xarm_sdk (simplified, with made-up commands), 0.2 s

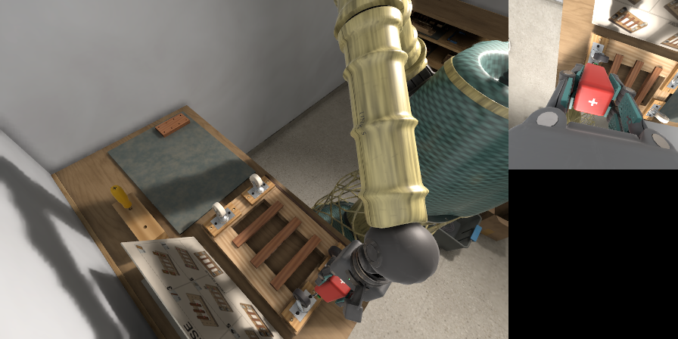R 585 246 1113, 2 2 -100, 41 -91 -1, 42. Base. Camera 821 259 1652, -25 -52 -81, -94 33 8
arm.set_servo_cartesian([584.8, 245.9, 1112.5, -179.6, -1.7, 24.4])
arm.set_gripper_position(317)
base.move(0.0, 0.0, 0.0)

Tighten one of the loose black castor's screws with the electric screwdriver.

arm.set_servo_cartesian([584.3, 246.3, 1111.5, -179.6, -1.7, 24.4])
arm.set_gripper_position(10)
